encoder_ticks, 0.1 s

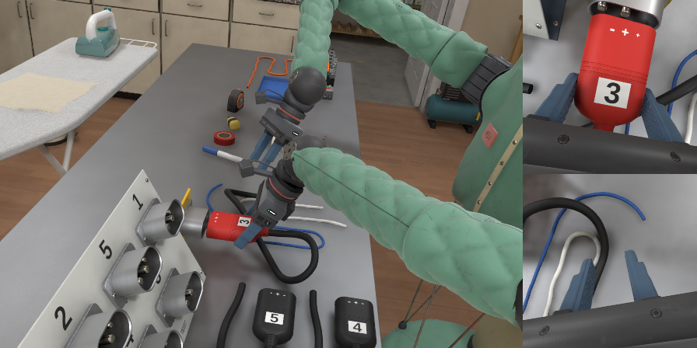R joints 114 38 -116 126 -110 57 70, 693 -43 95, 45 21 -87, 42 -91 1, 35. L joints 105 53 -110 125 -116 66 71, 726 188 59, 48 -8 -87, -15 -99 0, 69. Torso joints 538. Camera 768 971 652, -7 -86 -50, -100 3 9
3349,2482,730,3479,792,2702,2847,35,3245,2647,792,3470,730,2794,2854,69,538

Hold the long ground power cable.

3341,2475,722,3454,799,2661,2746,35,3243,2647,789,3472,719,2794,2855,60,541
